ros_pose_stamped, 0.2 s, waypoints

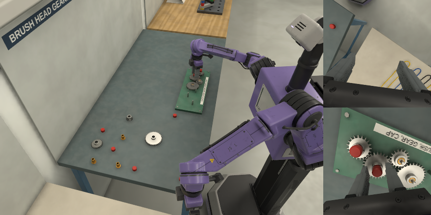R 328 -580 57, 0 0 -100, -22 98 0, 38. L 514 365 241, 0 0 -100, -7 100 0, 94. Base. Camera 617 713 1063, -4 -70 -71, -100 6 -1
right_pose: {position: {x: 0.3276, y: -0.5805, z: 0.0565}, orientation: {x: -0.112, y: 0.994, z: 0.000, w: 0.001}}
right_gripper: {position: 0.0377}
left_pose: {position: {x: 0.5143, y: 0.3646, z: 0.2407}, orientation: {x: -0.037, y: 0.999, z: 0.000, w: 0.000}}
left_gripper: {position: 0.0940}
base: {forward: 0.0000, left: 0.0000, turn_left: 0.000}

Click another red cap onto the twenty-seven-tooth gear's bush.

right_pose: {position: {x: 0.3275, y: -0.5797, z: 0.0573}, orientation: {x: -0.113, y: 0.994, z: 0.001, w: 0.002}}
right_gripper: {position: 0.0400}
left_pose: {position: {x: 0.5147, y: 0.3652, z: 0.2403}, orientation: {x: -0.037, y: 0.999, z: 0.000, w: 0.000}}
base: {forward: 0.0000, left: 0.0001, turn_left: 0.000}
